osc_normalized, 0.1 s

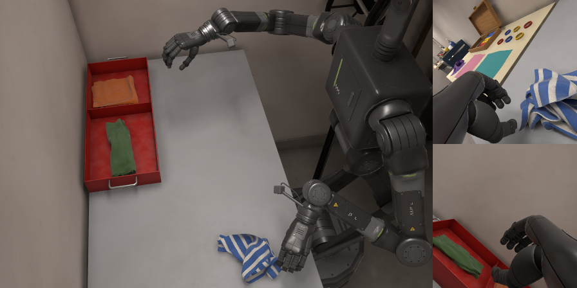R 557 -278 277, 54 20 -82, 77 28 57, 39, tips 15 20 124, 21 75 125, 4 74 125, -13 75 122, -27 77 109. L 314 374 67, 15 21 -97, -55 -79 -26, 26, tips 15 -26 124, 21 -67 125, 4 -67 125, -12 -69 122, -27 -70 109. Base. Camera 585 825 1234, -9 -61 -79, -99 15 0

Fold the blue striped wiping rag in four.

[0.000, 0.000, 0.000, 0.000, 0.000, 0.000, 0.17, 0.000, 0.000, 0.000, 0.000, 0.000, 0.000, 0.000, 0.000, 0.000, 0.000, 0.000, 0.000, 0.000, 0.000, 0.000, 0.001, 0.002, -0.017, 0.000, 0.000, 0.000, 0.46, 0.000, 0.000, 0.000, 0.000, 0.000, 0.000, 0.000, 0.000, 0.000, 0.000, 0.000, 0.000, 0.000, 0.000, 0.000, 0.000, 0.000, 0.000]
